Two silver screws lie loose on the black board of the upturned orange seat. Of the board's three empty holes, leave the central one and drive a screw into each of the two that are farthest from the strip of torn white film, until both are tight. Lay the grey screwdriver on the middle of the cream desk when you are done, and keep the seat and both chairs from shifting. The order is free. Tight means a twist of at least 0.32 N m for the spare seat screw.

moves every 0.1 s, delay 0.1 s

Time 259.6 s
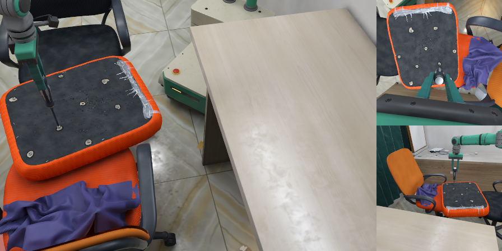C552 R393707450498600497502497400035e429623542

R500502501499557498500
R500502501499557499500e500500500
R500502501499557498500e500499499
R501502500499557498500e501501499
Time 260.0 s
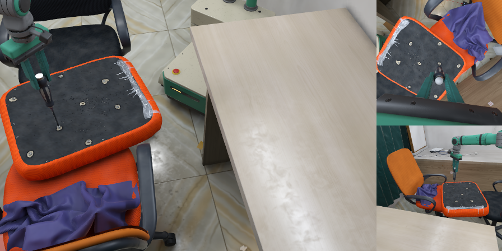C552 R393707451498600497426496433035e428624543

R501502500499557498500e501502499
R501502500499557498500e501502500
R501502500499557498500e500502500
R501502500499557498500e500501500
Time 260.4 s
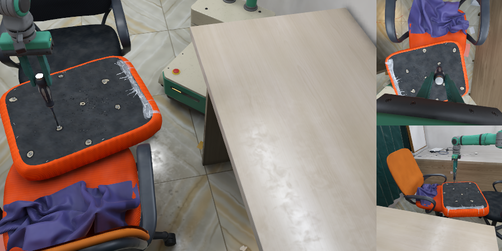C552 R393707451498600497401498511035e428624543

R501502500499557498500e500501500
R501502500499558498500e500502500
R501502500499559498500e500502500
R500502500499560498500e500502500
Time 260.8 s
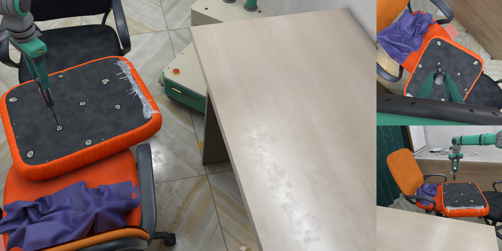C552 R393707451498600497435501576035e428624543

R500502500499560498500e500502500
R500502500499560498500e501502500
R501502500499560499500e501502500
R500502500499560498500e501502499
